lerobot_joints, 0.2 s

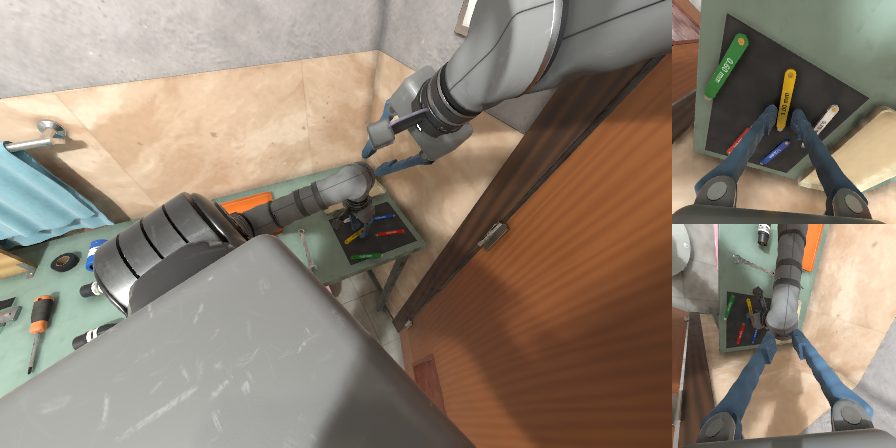R joints 150 -8 -119 102 -27 28 -121, 365 258 388, 13 57 -81, -6 82 56, 24. L joints 10 42 -14 118 87 -126 71, 449 338 16, 17 -1 -98, 5 100 0, 23. Camera 71 55 638, 42 45 -79, 73 -68 0
{"right_j1.pos": 150.1, "right_j2.pos": -7.7, "right_j3.pos": -119.1, "right_j4.pos": 102.0, "right_j5.pos": -26.7, "right_j6.pos": 27.5, "right_j7.pos": -120.7, "right_grip.pos": 20, "left_j1.pos": 10.2, "left_j2.pos": 42.3, "left_j3.pos": -14.4, "left_j4.pos": 117.5, "left_j5.pos": 86.8, "left_j6.pos": -126.2, "left_j7.pos": 70.7, "left_grip.pos": 19}

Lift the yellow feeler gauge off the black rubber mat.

{"right_j1.pos": 150.6, "right_j2.pos": -8.1, "right_j3.pos": -119.3, "right_j4.pos": 101.9, "right_j5.pos": -25.6, "right_j6.pos": 25.2, "right_j7.pos": -118.7, "right_grip.pos": 20, "left_j1.pos": 9.9, "left_j2.pos": 42.0, "left_j3.pos": -14.4, "left_j4.pos": 117.2, "left_j5.pos": 86.2, "left_j6.pos": -125.7, "left_j7.pos": 70.1, "left_grip.pos": 19}
